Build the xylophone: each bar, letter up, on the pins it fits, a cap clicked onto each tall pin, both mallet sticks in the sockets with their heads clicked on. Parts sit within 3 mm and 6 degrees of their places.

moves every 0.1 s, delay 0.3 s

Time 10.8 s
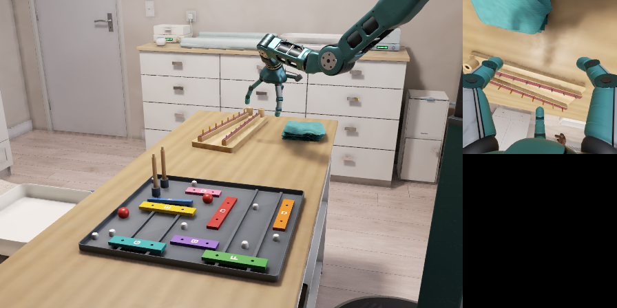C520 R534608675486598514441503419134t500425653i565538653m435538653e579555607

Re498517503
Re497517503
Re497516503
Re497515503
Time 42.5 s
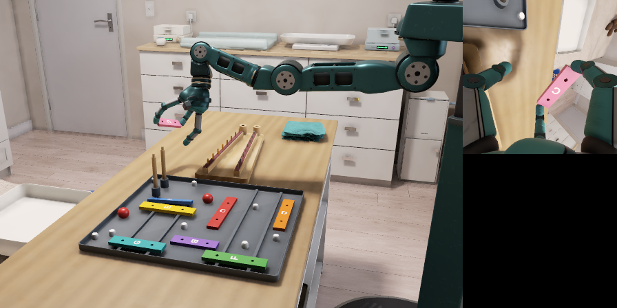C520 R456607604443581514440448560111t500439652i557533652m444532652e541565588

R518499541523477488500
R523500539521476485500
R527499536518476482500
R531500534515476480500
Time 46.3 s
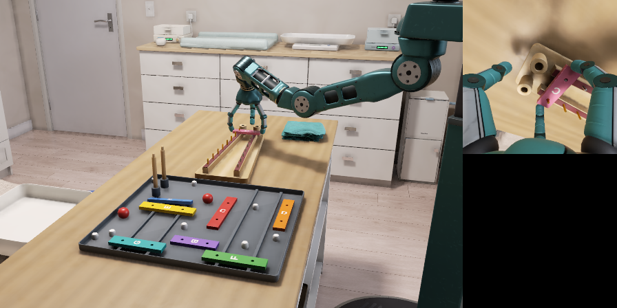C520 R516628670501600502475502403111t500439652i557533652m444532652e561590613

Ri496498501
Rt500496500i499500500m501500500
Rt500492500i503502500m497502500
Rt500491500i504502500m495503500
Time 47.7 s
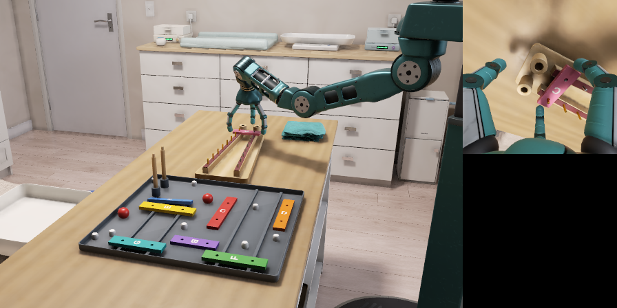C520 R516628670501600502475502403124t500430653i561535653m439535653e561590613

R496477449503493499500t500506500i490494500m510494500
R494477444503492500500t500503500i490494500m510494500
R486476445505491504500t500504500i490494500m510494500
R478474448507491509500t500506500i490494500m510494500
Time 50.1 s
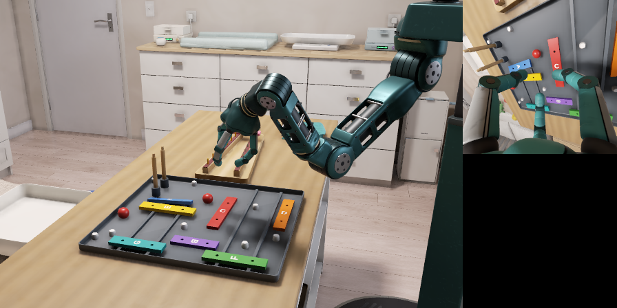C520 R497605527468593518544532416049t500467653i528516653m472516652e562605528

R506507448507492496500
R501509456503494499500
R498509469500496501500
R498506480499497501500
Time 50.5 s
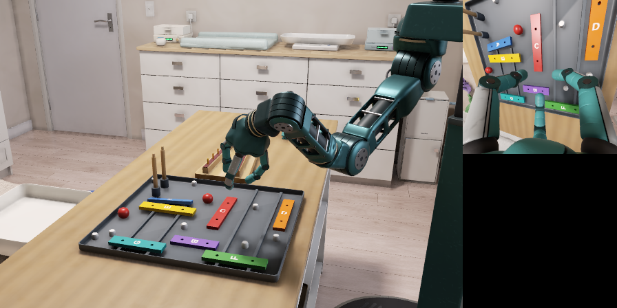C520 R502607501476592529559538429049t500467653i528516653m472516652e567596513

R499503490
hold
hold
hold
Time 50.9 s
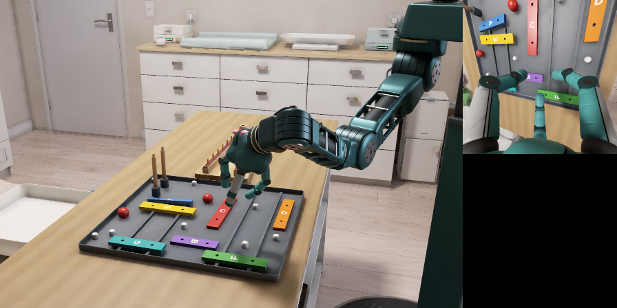C520 R502610489473592529563539433049t500467653i528516653m472516652e569589506

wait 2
B500500498
B499500492
B498500482
B497500471
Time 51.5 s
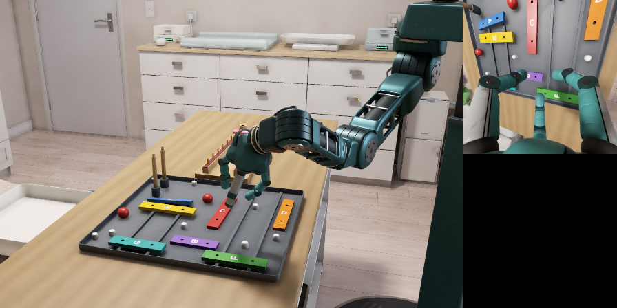C520 R502610489473592529563539433049t500467653i528516653m472516652e569589506

R500500501 B496500462
B494500454
R500500501 B493500446
R500500501 B493500439
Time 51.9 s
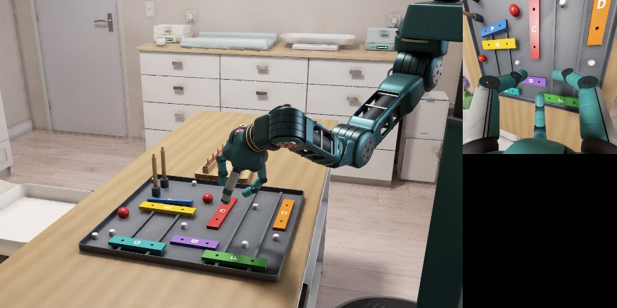C520 R499610495475592530560539430049t500467653i528516653m472516652e568589508

B493500433
B492501429
B491501424
B491501421
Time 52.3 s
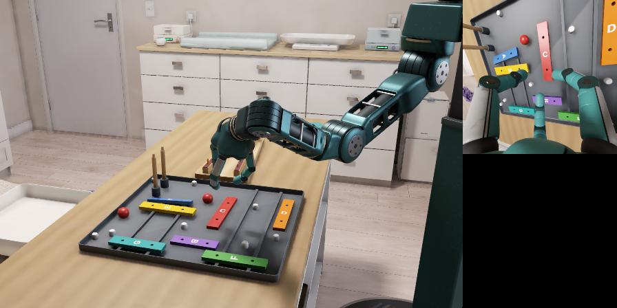C520 R494610515480592533548539421049t500467653i528516653m472516652e564589518

B491501419
B490501418
R500500501 B490501418
B491501420
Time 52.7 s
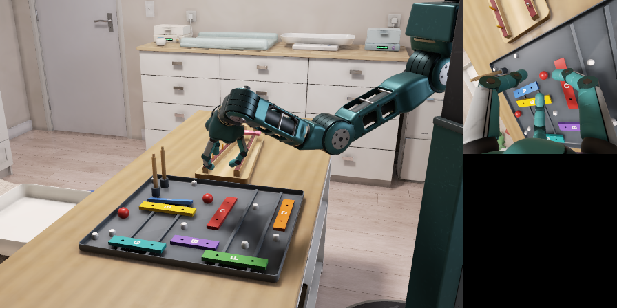C520 R492610545488592537529539413049t500467653i528516653m472516652e561589532

B491501423
B491501427
B492501432
B493501437
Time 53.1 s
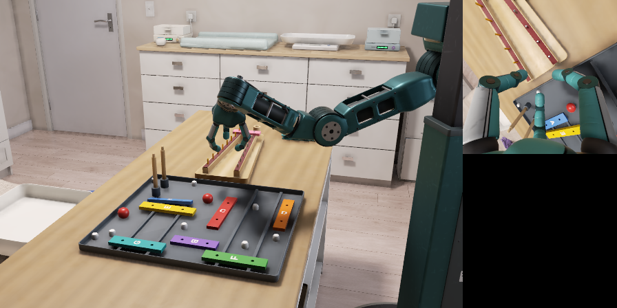C520 R498610577497592539507539408049t500467653i528516653m472516652e561589548

B494500444
R500500499 B494500452
B495500460
B496500468
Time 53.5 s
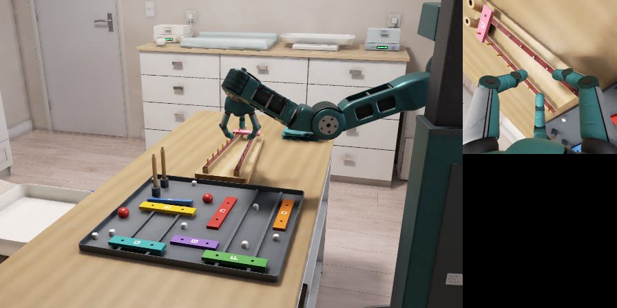C520 R509610603505592539487539409049t500467653i528516653m472516652e564589561

B498500478
R500500500 B499500487
R499500499 B498500496
B492500500
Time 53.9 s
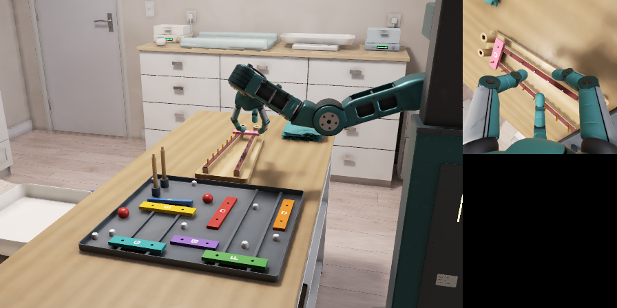C520 R518610616510592538476539411049t500467653i528516653m472516652e568589568

B483500501
R500499498 B472500501
B463500501
B454500501
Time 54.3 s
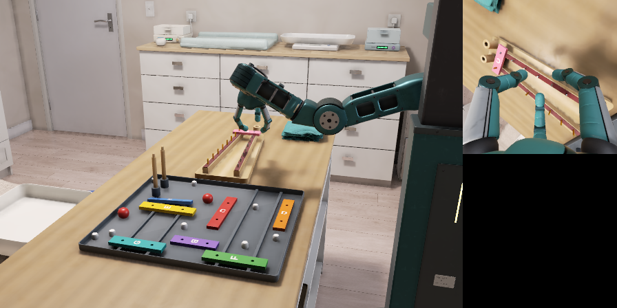C520 R519610618511592537474539412049t500467653i528516653m472516652e568589568

B447500500
B440500500
B436500500
B433500500
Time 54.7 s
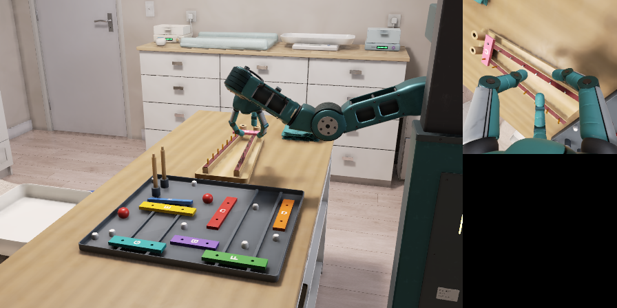C520 R515610603511592537474539412049t500467653i528516653m472516652e564589553

B432500500
B432500501
B434500501
B438500500
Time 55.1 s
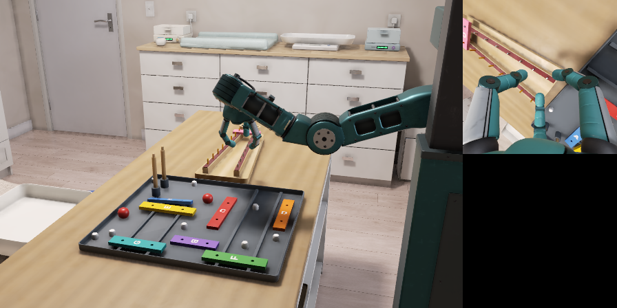C520 R508610576511592538474539412049t500467653i528516653m472516652e557589527

B443500500
B450500500
B457500500
B465500500
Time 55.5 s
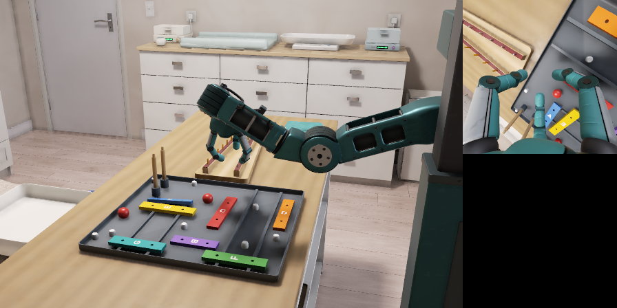C520 R500610548511592538474539412049t500467653i528516653m472516652e549589499

B475500500
B486500500
hold
hold
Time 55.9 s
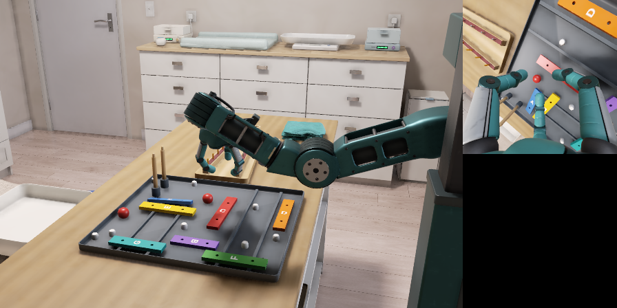C520 R495610530511592538474539412049t500467653i528516653m472516652e544589480

hold
hold
hold
R500510499
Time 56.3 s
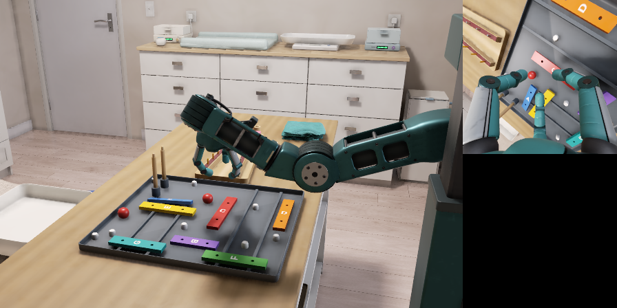C520 R494610526511592538474539412049t500467653i528516653m472516652e543589477

R501522501
R501534501
R500539501500501500500
R500534500
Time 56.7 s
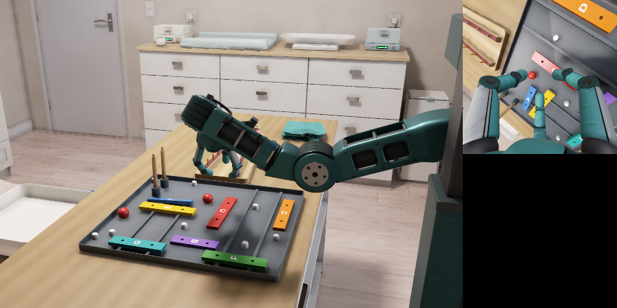C520 R494612526511592538474539412049t500467653i528516653m472516652e543590477

R500522500
R500511500
R500504500
R500501500
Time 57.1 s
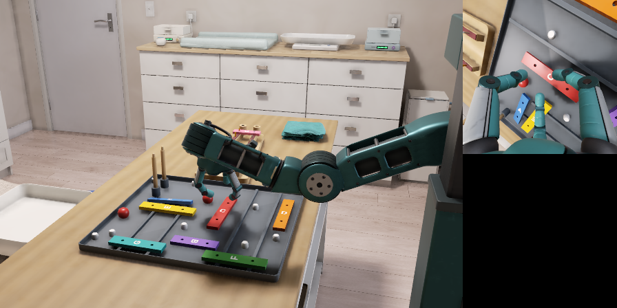C520 R494627527512592537474539412049t500467653i528516653m472516652e546595477

hold
hold
hold
R501503500
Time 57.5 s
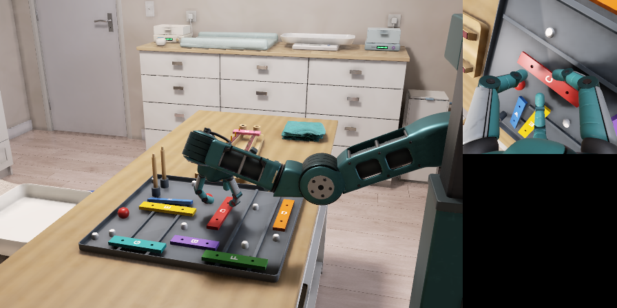C520 R494630527511592537474539412049t500467653i528516653m472516652e546596476

R502507501
R502510501
R502511501
R501511500
R500510500
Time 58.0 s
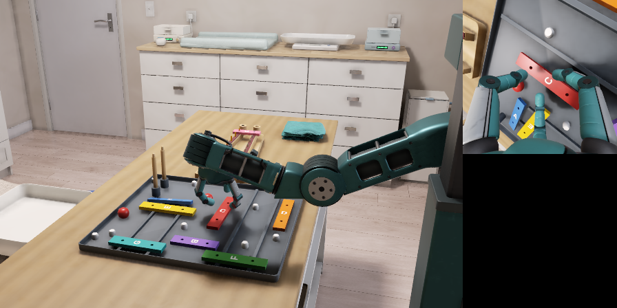C520 R494632527511592538474539412049t500467653i528516653m472516652e547597477

R500508500
R500505500
R500503500
R500503500
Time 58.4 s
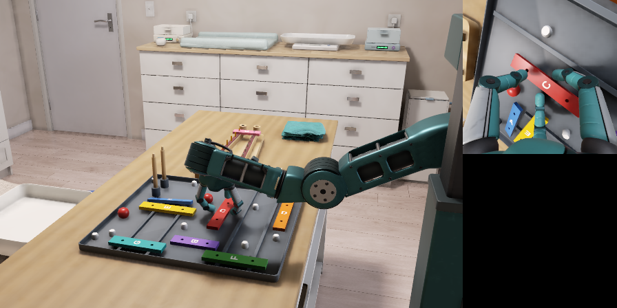C520 R495636527511592537474539412049t500467653i528516653m472516652e548598477

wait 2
Rt500507499i495497500m504498500
R500502500t500512499i490495500m509495500
Rt500513499i490494500m510494500
R500501500500501500500t500507500i491495500m510494500
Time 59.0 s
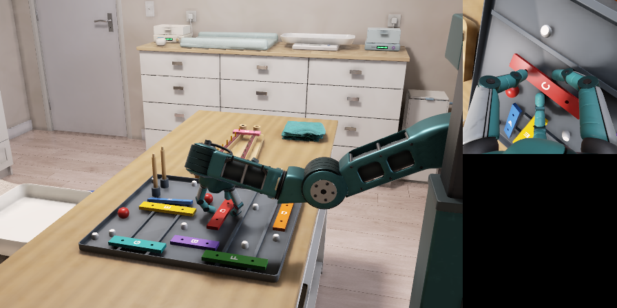C520 R495637527511592537474539412048t500467653i528516652m472516652e548598477

Rt500504500i501501500m499501500
Rt500500499i496498498m503498498
Rt500503498i492495496m507496496
Rm508495497
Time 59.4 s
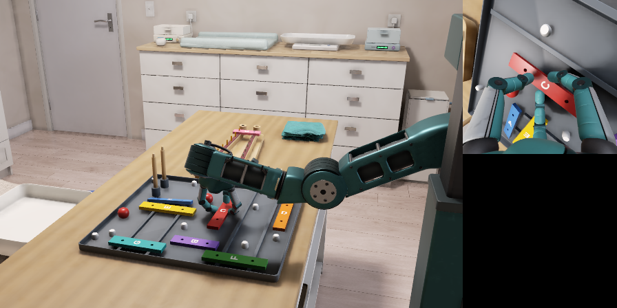C520 R495637527511592537473539412029t500480652i521512653m478512653e548598477

R500499500
R500496500
R500493500
R500490500
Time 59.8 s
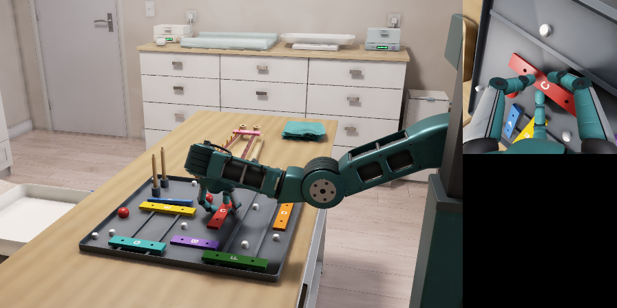C520 R495637527512592537473539412027t500483650i520512652m479512652e548598477

R500490500
R500492500
R500495500
R500497500
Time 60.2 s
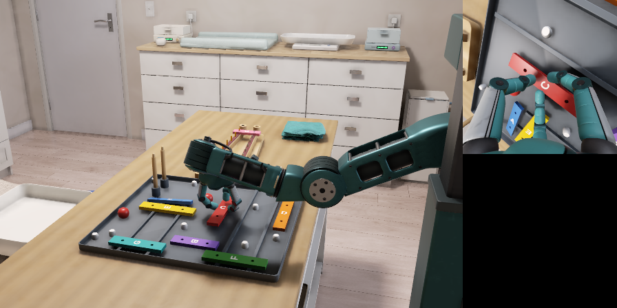C520 R495634527511592537473539412027t500483650i520512652m479512652e547598477

hold
hold
hold
hold
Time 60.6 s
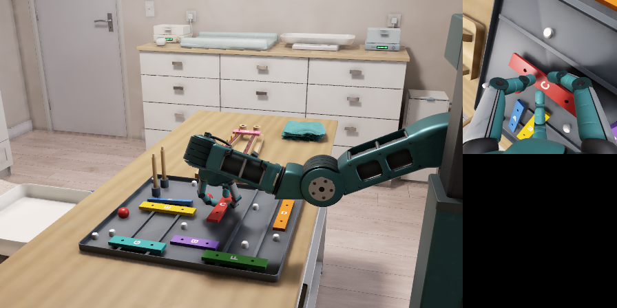C520 R495632527512592537473539412027t500483650i520512652m479512652e547597477

hold
R496496495500496500500
R491492488500492500500
R485487480500487500500
R480482473500482500500
R475478467500475500500
R473477465501470500500
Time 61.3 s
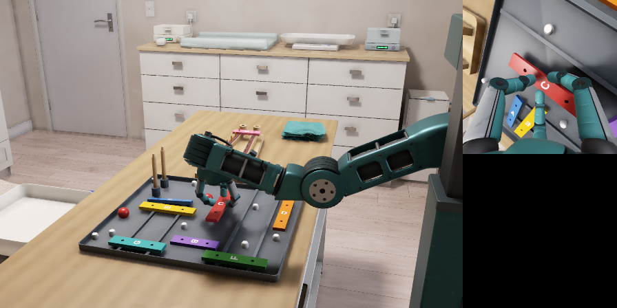C520 R493631525509592538478539411027t500483650i520512652m479512652e547598475

R473476465501467500500
R473476465500467500500
R472476465500468501500
R472476465500469501500
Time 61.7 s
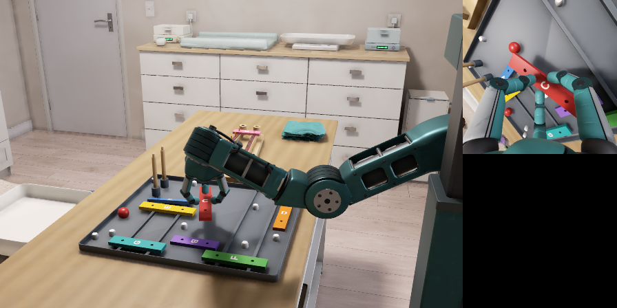C520 R482622512496592539510539409027t500483650i520512652m479512652e547600468

R475478469500474500500t500501500i497498499m504498499
R479482473500480500500t500497502i503502502m498501502
R485487481499487501500i503502502m497502502
R491492488499492501500t500501500i498499500m501499500
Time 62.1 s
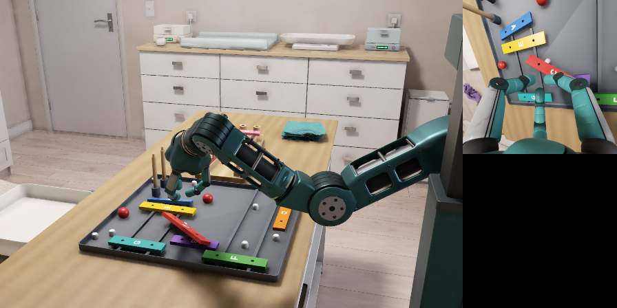C520 R469612496478592533552540424017t500483650i514508650m485509650e547600463

R495496494t500499501i502501501m499501501
R498499498500499500500t500503499i497498499m503498499
Rt500500501i501501501m499500501
Rt500501500i499499500m502499500
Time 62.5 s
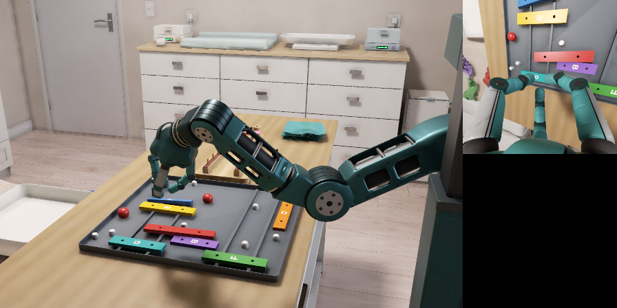C520 R462606487471592527567540437020t500481652i515509651m484509652e545597461

Ri501501501m499500501
Rt500502499i498499499m502499499 B492500500
Rt500500501i501501501m499500501 B478500500
R500500498 B463500500
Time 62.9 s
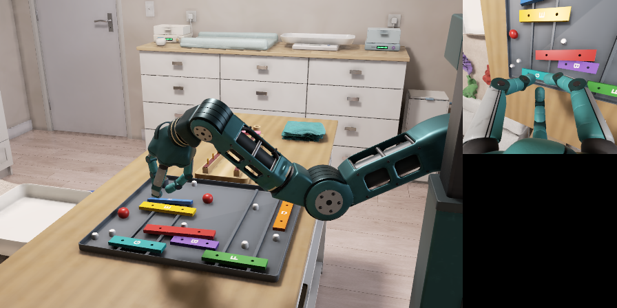C520 R461605487471592527568540438018t500482652i515508651m485509652e545596461

Rt500499501 B452500501
B444500501
B441500500
B443500500
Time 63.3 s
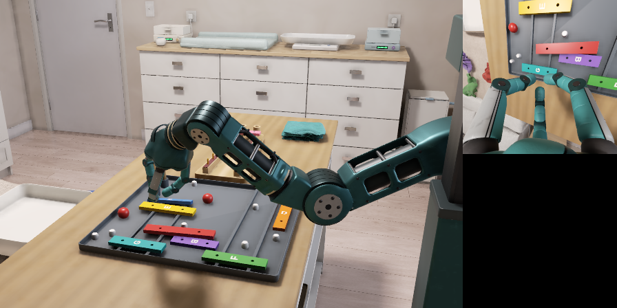C520 R459605480470592527567540438018t500483653i515509652m485509652e543596453

B450500500
B461500500
B475500500
B490500500
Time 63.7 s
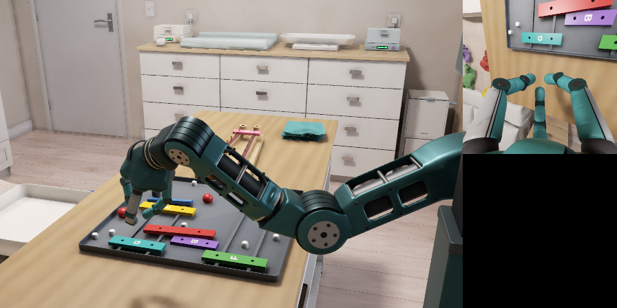C520 R453605455471592527568540438019t500482653i515509652m484509653e536596429

hold
hold
hold
hold
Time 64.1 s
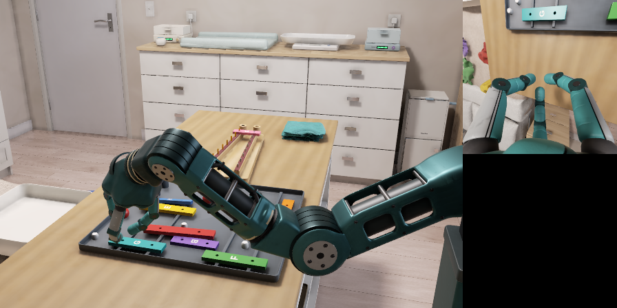C520 R449605442471592528568540438019t500482653i515509652m484509653e533596417

hold
hold
hold
hold
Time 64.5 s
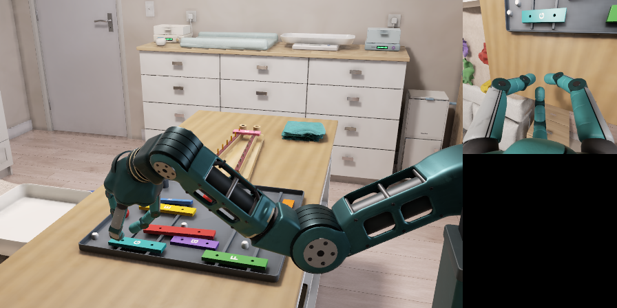C520 R450605444471592527568540438019t500482653i515509652m484509653e533596418

hold
R500498502500505500500t500498500i502501500m498501500
R500496505500511500500t500492500i507504500m493504500
R499495508500518500500t500487500i511507500m489507500
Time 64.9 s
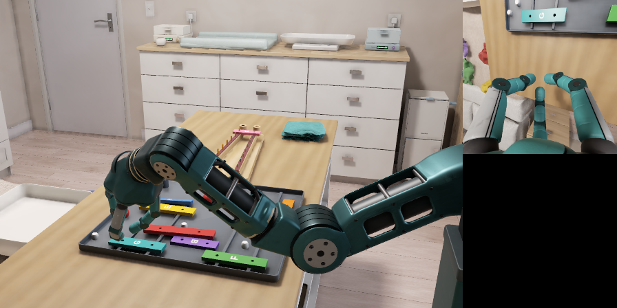C520 R450605444471592527568540438019t500482653i515509652m484509653e533596417

R499494510501523500500t500487500i511506500m489506500
R499494510501525500500
R499495510500524500500
R503495510501525501500
